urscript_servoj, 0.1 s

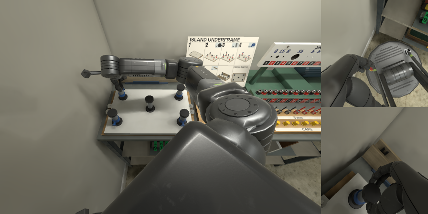R joints 63 42 -66 100 34 -92 81, 540 -242 942, 1 0 -100, 85 -52 0, 37, tips 10 19 124, 25 71 125, 6 71 126, -10 43 56, -22 42 51. L joints -35 10 -4 140 22 -102 28, 101 145 789, -61 -35 -71, -75 -2 66, 96, tips 15 12 123, 21 -106 124, 4 -106 125, -13 -107 122, -28 -104 102. Torso joints 336. Base. Head -46 54. Camera 47 -53 1418, 40 -42 -81, -72 -69 1
servoj([1.0999, 0.7286, -1.1590, 1.7427, 0.5855, -1.6085, 1.4140]) # right
rq_move(156) # right
set_thumb([0.010, 0.019, 0.124]) # right
set_index([0.025, 0.071, 0.125]) # right
set_middle([0.006, 0.071, 0.126]) # right
set_ring([-0.010, 0.043, 0.056]) # right
set_little([-0.022, 0.042, 0.051]) # right
servoj([-0.6045, 0.1787, -0.0714, 2.4378, 0.3867, -1.7755, 0.4963]) # left
rq_move(0) # left
set_thumb([0.015, 0.012, 0.123]) # left
set_index([0.021, -0.106, 0.124]) # left
set_middle([0.004, -0.106, 0.125]) # left
set_ring([-0.013, -0.107, 0.122]) # left
set_little([-0.028, -0.104, 0.102]) # left
set_torso([0.336])
set_base([0.000, 0.000, 0.0000])
set_head([-0.8032, 0.9419])

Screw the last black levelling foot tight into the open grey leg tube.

servoj([1.0986, 0.7192, -1.1597, 1.7358, 0.5781, -1.6242, 1.4365]) # right
rq_move(196) # right
set_thumb([0.023, 0.039, 0.120]) # right
set_index([0.023, 0.063, 0.124]) # right
set_middle([0.006, 0.060, 0.123]) # right
set_ring([-0.011, 0.043, 0.055]) # right
set_base([0.000, 0.000, 0.0002])
set_head([-0.8007, 0.9393])
